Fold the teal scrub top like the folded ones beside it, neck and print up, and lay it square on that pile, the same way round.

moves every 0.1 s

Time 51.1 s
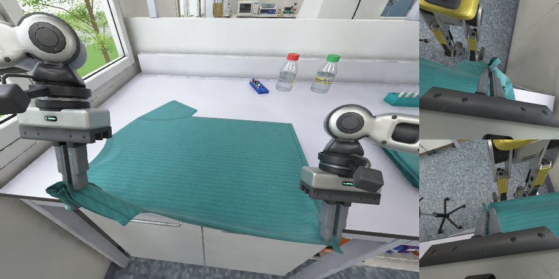C541 R557586278494581442401500511005e617533267 L443561290495587452401500511006e385512278 E506541

R501496508498500500500 L502497516e509493509
R501496508498500501500 L502498518499500500500
R501497509498500501500 L502498519
R501498510497500500500 L502499520499501500500
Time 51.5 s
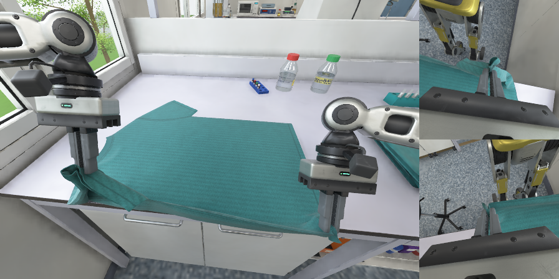C541 R557585281493579439401500511005e616533269 L444560298495586450401501511006e389510282 E506541

R501498510497500500500 L502500522
R501499510498500500500 L502501523499500501500
R501499511498500500500 L502503524
R501500512497500500500 L503506526499500500500
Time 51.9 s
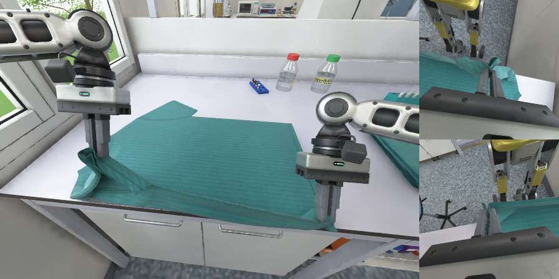C541 R557584286493577436401500511005e613533272 L445560308494586449401500511006e394509288 E506541

R501500513 L503509527498500500500
R502500513498500500500 L502511527e518502516
R501500513497500501500e492496509 L502512526499500500500e518502515
R501501512497500501500e493494508 L502513526499500500500
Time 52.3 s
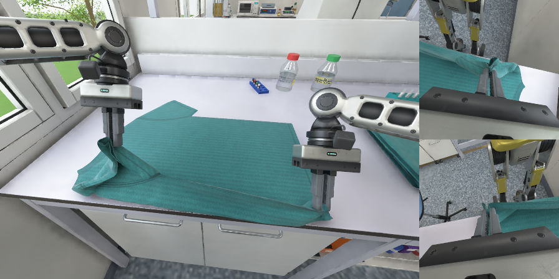C542 R558584291493575434401500511005e610533276 L446564318494584447401500511006e402510295 E506541

R501502512498500500500e492494509 L502515525499500500500
R502503511498500500500e491496510 L502515523499500500500
R502504511497500500500e491498509 L502516522499500500500
R501505510497500500500e491499509 L502518521499500501500
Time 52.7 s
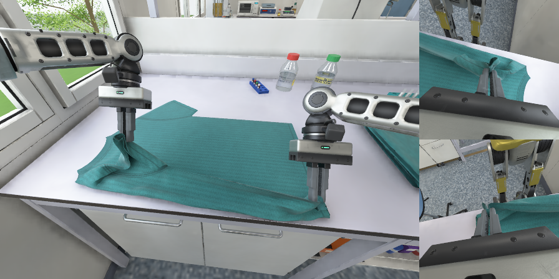C542 R559585296493571430401500511005e607531279 L447571330494583444401501511006e410514301 E506541

R501506510498500500500e491499508 L502520519499500501500
R501506509498500500500e491499508 L502519517499500500500
R501505508498500500500 L501518516499500500500
R501506507498500500500 L501517514
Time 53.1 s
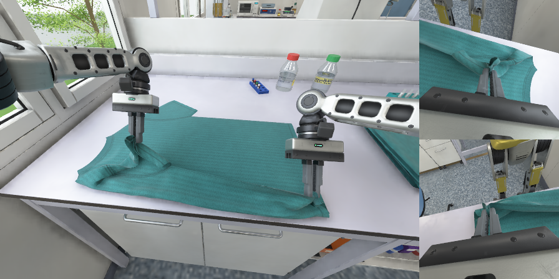C542 R559588300492569428401500511005e603532283 L448579337494582442401500511006e418520306 E506541

R502506506498500500500 L502516512499500500500
R501506505498499500500 L502515510499500500500
R501506504498500500500 L501514509
R500505504e494499505 L500513509499500500500
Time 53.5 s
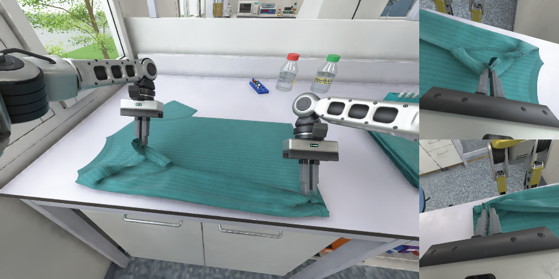C542 R560590303492566425401501510005e600534285 L448586342494581441401500511006e425526309 E506541

R501505504499500501500e494497505 L501512508
R501504504499500501500e494498505 L501512506
R500504502499500500500e495500504 L500511505500500501500
R500504502499500500500 L500509504
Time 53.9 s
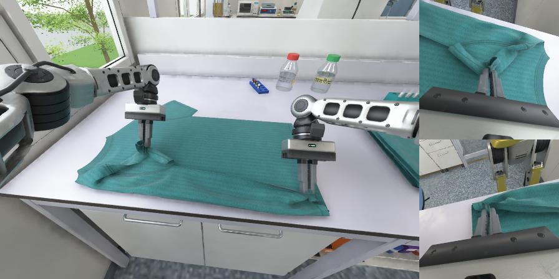C542 R560592304492565424401500511005e598533287 L449591345494580440401500511006e431531311 E506541

R501504502499500500500 L501509503499500500500
R501503501499500500500 L500507503
R500502501 L500504501
hold
